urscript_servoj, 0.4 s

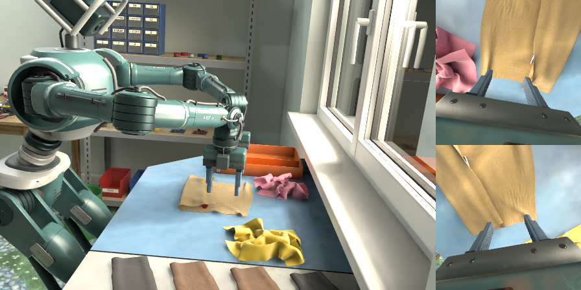R joints 93 34 -101 91 94 -78 -28, 499 -135 801, 1 6 -100, 100 -9 0, 65. L joints 91 18 -99 80 94 -79 -31, 510 41 801, 0 -6 -100, -100 5 -1, 65. Torso joints 269. Base. Camera 541 -1229 1242, -6 96 -28, 100 7 6
servoj([1.6237, 0.5898, -1.7562, 1.5894, 1.6381, -1.3576, -0.4897]) # right
rq_move(103) # right
servoj([1.5949, 0.3144, -1.7211, 1.3998, 1.6418, -1.3808, -0.5408]) # left
rq_move(104) # left
set_torso([0.269])
set_base([0.000, 0.000, 0.0000])

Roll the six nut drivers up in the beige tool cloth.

servoj([1.6276, 0.6481, -1.7364, 1.7967, 1.6355, -1.3132, -0.4103]) # right
rq_move(32) # right
servoj([1.6131, 0.3828, -1.7156, 1.6574, 1.6356, -1.3130, -0.3218]) # left
rq_move(32) # left
set_torso([0.265])
